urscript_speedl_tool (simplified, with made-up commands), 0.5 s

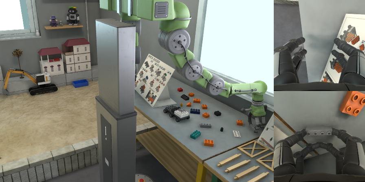R 721 775 1274, 17 98 1, -3 0 100, 57, tips 18 -37 146, 18 36 146, -18 6 138, -18 -5 138. L -60 719 1811, 0 100 0, 86 0 51, 72, tips 18 44 147, 18 -44 146, -18 -43 147, -18 43 147. Base. Camera 798, 1 40 92, 100 -2 0

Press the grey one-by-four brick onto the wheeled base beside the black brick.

right: speedl(in_tool([0.022, 0.015, -0.055, -0.05, 0.00, -0.31]), a=5)
right: rq_move(170)
right: set_thumb([0.000, 0.000, 0.000])
right: set_index([0.000, 0.000, 0.000])
right: set_middle([0.000, 0.000, 0.000])
right: set_ring([0.000, 0.000, 0.000])
left: speedl(in_tool([0.000, 0.001, 0.000, 0.00, 0.00, 0.00]), a=5)
left: rq_move(110)
left: set_thumb([0.000, 0.000, 0.000])
left: set_index([0.000, 0.000, 0.000])
left: set_middle([0.000, 0.000, 0.000])
left: set_ring([0.000, 0.000, 0.000])
set_base([0.000, 0.000, 0.000])
